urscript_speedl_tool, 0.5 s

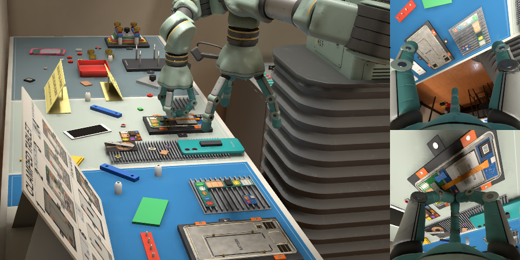R -19 657 1633, 0 100 0, 68 0 -74, 4, tips 0 -10 133, 9 5 133, -8 5 133. L 109 474 1204, 0 100 0, -22 0 97, 142, tips 0 82 147, 71 -41 147, -71 -41 147. Base. Camera 696, 2 39 92, 100 -6 0

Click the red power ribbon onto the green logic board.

speedl(in_tool([0.001, 0.000, 0.015, 0.00, 0.00, -0.03]), a=5) # right
rq_move(255) # right
set_thumb([0.000, 0.000, 0.000]) # right
set_index([0.000, 0.000, 0.000]) # right
set_middle([0.000, 0.000, 0.000]) # right
speedl(in_tool([0.001, -0.001, 0.000, 0.00, 0.00, 0.00]), a=5) # left
rq_move(0) # left
set_thumb([0.000, 0.000, 0.000]) # left
set_index([0.000, 0.000, 0.000]) # left
set_middle([0.000, 0.000, 0.000]) # left
set_base([0.000, 0.000, 0.000])
